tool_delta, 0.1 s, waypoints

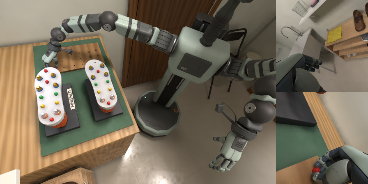R -399 698 556, 0 100 0, -67 0 -74, 8, tips 13 29 105, 20 51 105, 5 49 105, -9 34 52. L 349 488 76, 0 100 0, 38 0 92, 81, tips 13 10 103, 18 -89 104, 3 -89 105, -11 -90 102. Base. Camera 737, 13 84 52, 99 -15 0

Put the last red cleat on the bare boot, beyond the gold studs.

R500500480500500500492t500506498i499499500m500497499r500500500 L500501500500500500500 B500500500
